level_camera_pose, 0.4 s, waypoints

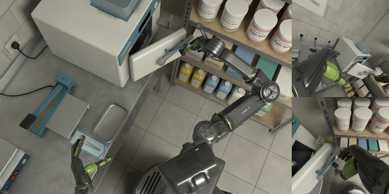R 209 1289 728, -62 78 9, 56 37 74, 41, tips 15 19 124, 21 74 125, 4 75 125, -12 74 122, -28 76 110. L -168 1097 216, 51 38 77, 82 6 -57, 96, tips 15 12 123, 21 -106 124, 4 -106 125, -13 -107 122, -28 -104 102. Camera 1553, 1 94 35, 100 -1 0
R552822432438578509556537574041t500500500i500500500m500500500r500500500l500500500 L458774304551538577582506443096t500500500i500500500m500500500r500500500l500500500

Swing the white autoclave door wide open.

R551807436442581502537524590039t499501501i500499500m499498500
